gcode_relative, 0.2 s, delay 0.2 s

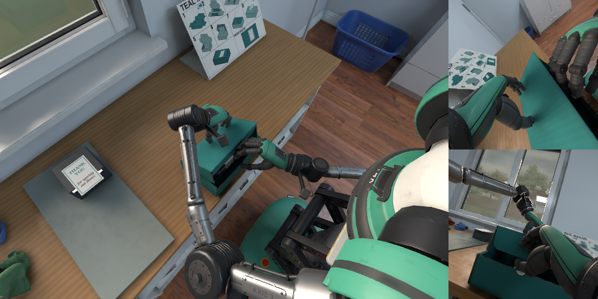R 384 43 899, 67 50 -55, 64 0 77, 30, tips 15 24 124, 21 69 125, 3 69 125, -12 69 122, -28 72 109. L 503 17 902, 1 -2 -100, -5 100 -2, 61, tips 14 -11 124, 22 -90 125, 6 -84 125, -10 -40 64, -21 -39 57. Base. Camera 248 317 1545, 27 -37 -89, -77 -64 3

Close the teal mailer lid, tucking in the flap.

T1 G91 G1 X-0.8 Y-0.1 Z-0.4 A0.0 B0.0 C0.0 S29.9
T2 G91 G1 X0.0 Y0.0 Z0.0 A0.0 B0.0 C0.0 S61.7
T2 M100 (thumb) -0.4 2.7 -0.1
T2 M100 (middle) 0.0 -1.8 0.0
T2 M100 (ring) 0.1 -1.1 -0.6
